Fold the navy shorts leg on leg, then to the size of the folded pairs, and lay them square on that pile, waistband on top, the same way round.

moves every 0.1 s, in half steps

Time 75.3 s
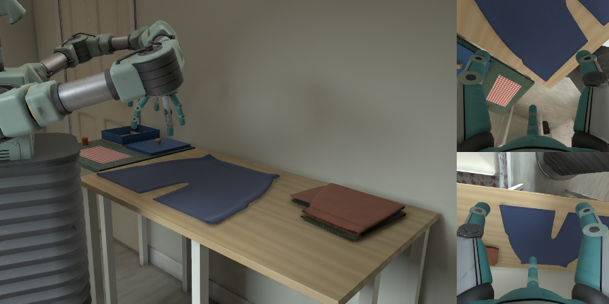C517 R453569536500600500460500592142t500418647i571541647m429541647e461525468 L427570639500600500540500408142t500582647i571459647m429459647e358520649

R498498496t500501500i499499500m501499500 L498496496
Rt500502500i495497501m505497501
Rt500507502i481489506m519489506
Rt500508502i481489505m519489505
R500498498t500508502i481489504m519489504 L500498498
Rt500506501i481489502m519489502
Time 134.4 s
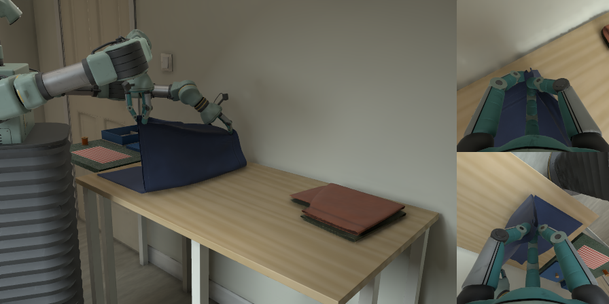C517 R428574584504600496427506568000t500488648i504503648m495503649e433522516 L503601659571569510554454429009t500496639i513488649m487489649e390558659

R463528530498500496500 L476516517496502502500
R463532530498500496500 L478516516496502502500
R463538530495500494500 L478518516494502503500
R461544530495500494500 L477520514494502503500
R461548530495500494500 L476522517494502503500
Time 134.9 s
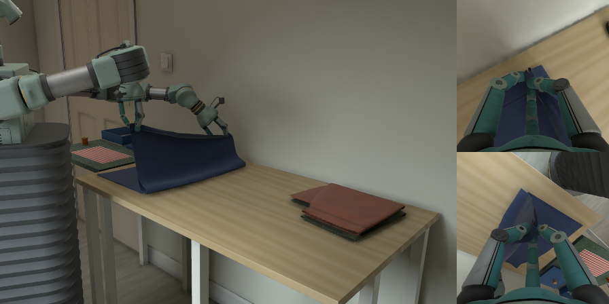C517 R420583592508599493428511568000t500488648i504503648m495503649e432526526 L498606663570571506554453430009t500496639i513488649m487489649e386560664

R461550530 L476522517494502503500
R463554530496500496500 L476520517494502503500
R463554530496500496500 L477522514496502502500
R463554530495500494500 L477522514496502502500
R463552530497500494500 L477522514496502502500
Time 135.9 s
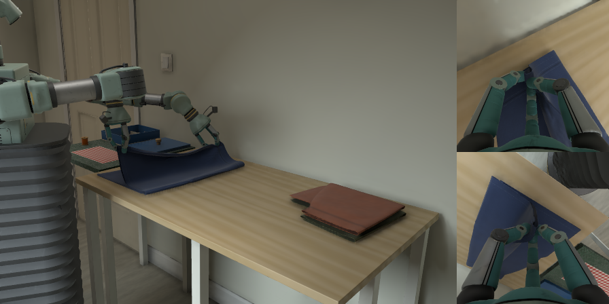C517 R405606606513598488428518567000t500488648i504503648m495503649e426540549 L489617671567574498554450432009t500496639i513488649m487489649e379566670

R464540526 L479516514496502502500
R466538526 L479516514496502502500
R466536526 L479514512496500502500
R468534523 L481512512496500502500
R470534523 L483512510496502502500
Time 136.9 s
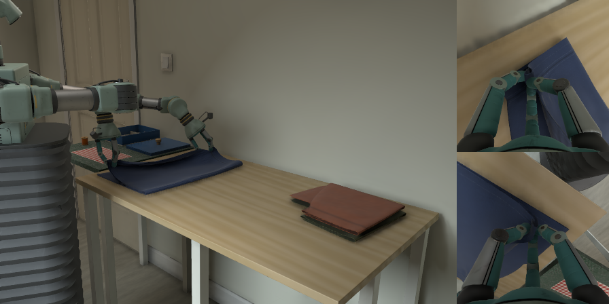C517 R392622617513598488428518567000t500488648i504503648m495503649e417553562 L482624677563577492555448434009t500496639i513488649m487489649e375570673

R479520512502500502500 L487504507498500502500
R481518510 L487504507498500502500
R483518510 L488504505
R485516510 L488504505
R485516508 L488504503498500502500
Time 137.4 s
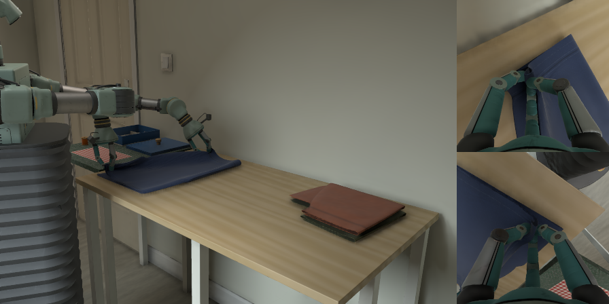C517 R389627620512599488428517568000t500488648i504503648m495503649e415557565 L480626680562578491555448435009t500496639i513488649m487489649e374570674

R487512507 L488502503
R488510505502500502500 L490500503
R488510505 L490500503
R490508503 L492500503500502500500
R492504501
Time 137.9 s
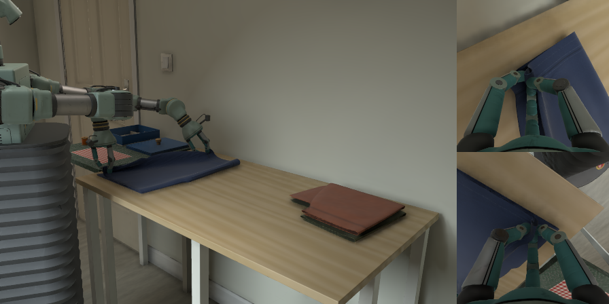C517 R387630622511599489428516568000t500488648i504503648m495503649e413560567 L479628681561578490555448435009t500496639i513488649m487489649e373571675

hold
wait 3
R498498498
Rt500532478i465479465m537479463 L496494496t500521509i501504498m500504498
R498496498t500519487i478487480m524486479 L496492496t500535508i509500497m492500497
Rt500499496i502501495m499501494 L496490496t500539508i511498497m489498497
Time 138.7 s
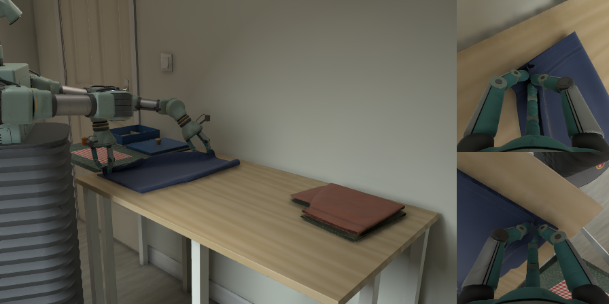C517 R386630622511599489428516568000t500487648i505503648m495503648e412560567 L478627681561578490555448435015t500513645i514491647m486491647e373571675

R500494500t500488499i517509499m484509498 L496490496t500522502i509496499
R500494500t500486500i519511500m482511499 L493490495t500501499i504497500m495497500
R500494500t500486501i519510501m483510501 L494492497t500492499m499499501
R498494500t500495500i508504501m492505501 L494492497m501499501
R498496500502500502500t500501500i502501501m498501501 L494494499500500502500t500496500i500500501
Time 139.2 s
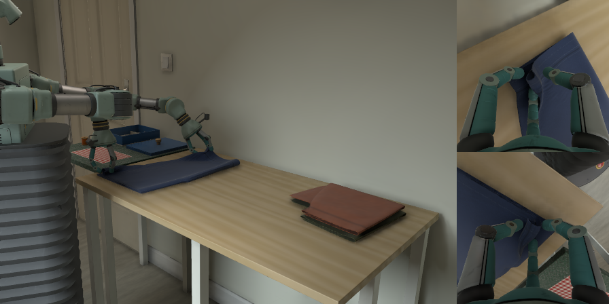C517 R386630622511599489428516568038t500472646i524513646m477513646e412559568 L478626681561578490555448435036t500527647i522487646m477487646e372570676

R498496502504500504500t500502500 L494494499
R494498505507500507500i498499500m501499500 L492496501502498504500
R489496509509500509500 L488496503505498506500
R481498514511498511500 L483496508505498508500
R478498518511498511500 L479496512505498508500
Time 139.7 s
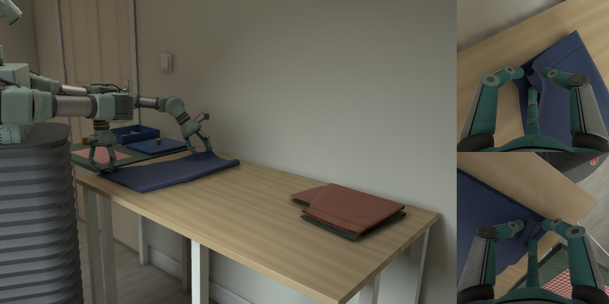C517 R385629625506600494427509568035t500474646i522513647m477513647e413561566 L476626682559580492557451434035t500525647i522487647m478487647e372569676

R472498523511500511500 L477496514505498508500
R470496525511500511500 L477496514507498507500
R470496525511500513500 L476496517507498507500
R472498525513500513500e494532499 L475496515507498507500
R476498521513500513500e494534499 L477496514505500508500
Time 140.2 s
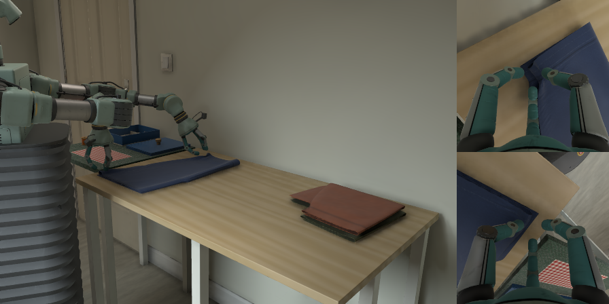C517 R378629631497600503427496568035t500474647i522513647m478513647e412566567 L471626687554584496561457433035t500525647i522487647m478487647e370567679

R478498518513500511500 L479496514505500510500
R485496512511500511500 L481496514505498508500
R491496507509500511500 L481496510505498508500
R496492502507500507500 L483492506505498508500
R498488500505500506500 L484484504507498507500
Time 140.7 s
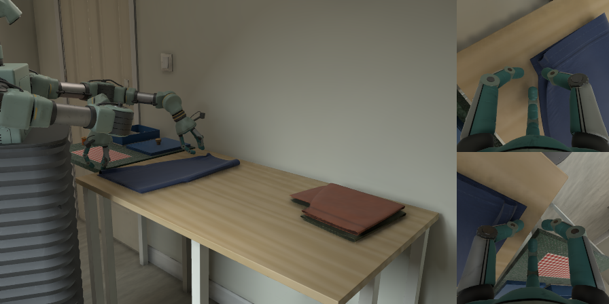C517 R375629634489599511428485567035t500474647i522513647m478513647e412571565 L467626690549587499564464432035t500525647i522487647m478487647e369565680

R500480500504500504500 L484476502507498505500
R502474500 L484470500507498505500
R504466500502500502500 L484462498505500506500
R504460500502500502500 L483456496505500506500
R506456497 L483452496505500506500
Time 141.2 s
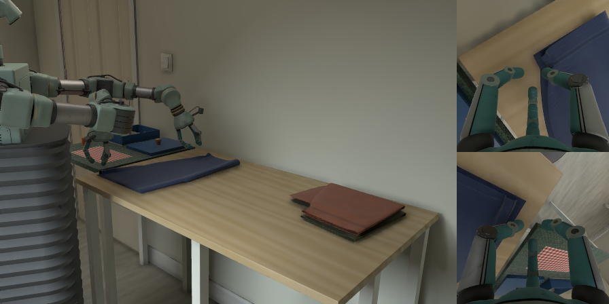C517 R376624635487598513428482567035t500474646i522513647m478513647e414569564 L464620691545589504566469431035t500525647i522487647m478487647e367560682

R506452497502500502500 L483448494505498506500
R508450497502500502500 L483446494505498506500
R508454497502500504500 L485448493505498506500
R506470497 L489466493
hold
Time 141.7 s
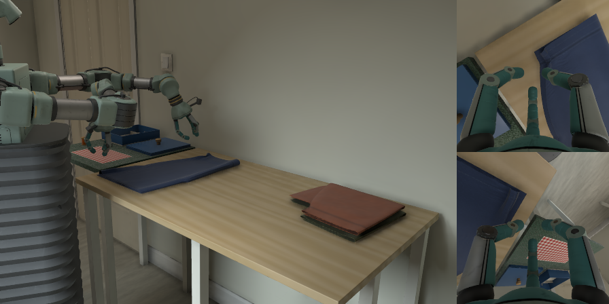C517 R378614635485598514428479567035t500474646i522513647m478513647e416564563 L461610690542591507568474431035t500525647i522487647m478487647e366553683

R500494498
hold
hold
R511492489502502498500t500505500i495498500m504498500 L501494490498494500500t500495500i495503500m504503500
R524486481502504498500 L502492484496488498500
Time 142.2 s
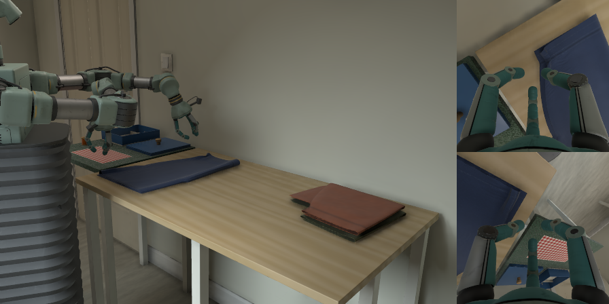C517 R379613634485598515429479567031t500477647i520512647m479512647e416563563 L461610690541591507569474433031t500523647i521488647m479488647e366553683

R539480472500506498500t500505500i495497500m504498500 L504492478494484499500t500495500i495503500m504503500
R545478469500508498500t500505500i495497500m504498500 L505492473492482499500t500495500i495503500m504502500
R549476467500510496500t500505500i496497500m504498500 L505492471490478499500t500495500i495503500m504502500
R553474466500510496500t500505500i495497500m504497500 L505492471488476499500t500495500i495503500m504502500
R559472464500510496500t500505500i495497500m504497500 L505492469488474499500t500495500i495503500m504502500
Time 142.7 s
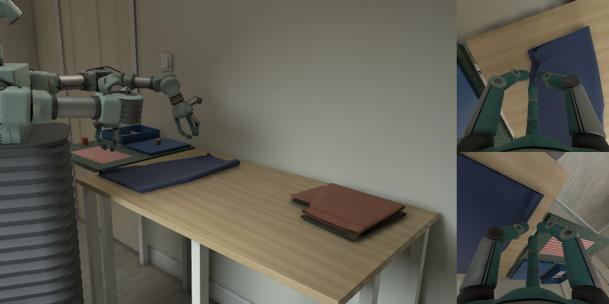C517 R390609628488598515433481572017t500484647i513508647m485509647e422560555 L463609684541591507579469447016t500516647i513492647m485491647e368552682

R562472461500510498500t500505500i495497500m505497500 L507490467488474499500t500495500i495503500m504502500
R566472457502512496500t500505500i495497500m505498500 L508490463488472499500t500495500i495502500m505502500
R570474455500512496500t500504500m505498500 L508488461486470497500i497502499m505503500
R573474452500512496500t500503499i495497498m505498498 L508490461486468497500t500498499i496502498m503502499
R575474452500512496500t500510495i487492492m513492492 L508490461486466499500t500491496i489507493m510506494
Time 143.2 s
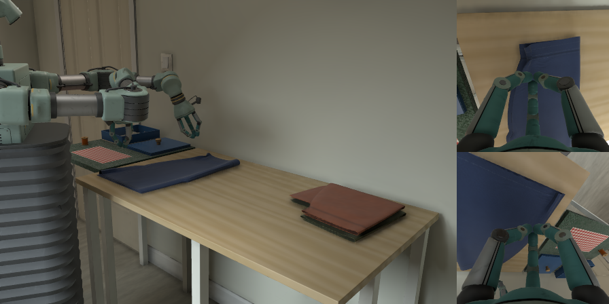C517 R406603618492598516439482577002t500491646i507504646m491505646e429555543 L465607677540591507588464469003t500510646i507496646m491495646e370552680

R579476452502514496500t500501500i501500500m501499500 L510490459486466499500t500499500i500500501m501501500
R581480451502514496500t500499501i502501501 L510488457484466500500t500501501i502499501m500500501
R583484449499514494500 L510490457484466498500
R583488449499514492500 L510490457484464498500
R583492447501514490500 L508490457484464498500
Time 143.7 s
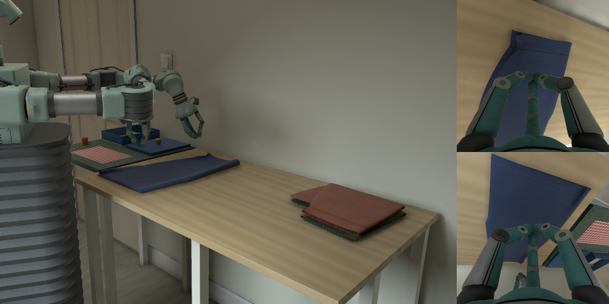C517 R424600608498598517447484583003t500491647i508504647m491505647e435551530 L468606668539592506592461499003t500509647i508495646m492495646e374552677

R585494447503514488500 L508488457484464498500
R585494449503514486500 L509488455484464500500
R583494449503514486500 L510488457484464500500
R581494451503514486500 L510488459484466498500
R581494451503514486500 L508490461484466498500
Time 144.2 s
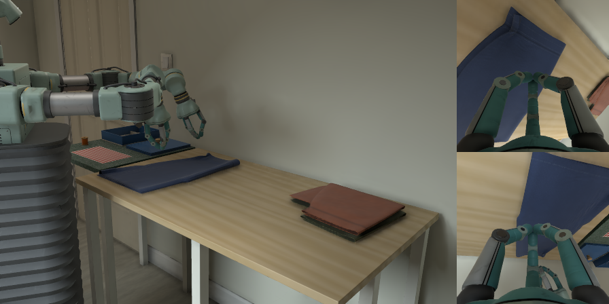C517 R444599597510598519455488588003t500491647i508504647m491505647e438549517 L470604659539592505588462529003t500509647i508495646m492495646e378552673

R578494454503512486500 L508490461486468497500
R576496454503512488500 L508490461486468499500
R572496456503512488500 L508490461486470499500
R568496457503512488500 L506492465486472499500
R564496461503510488500 L507492467488474499500
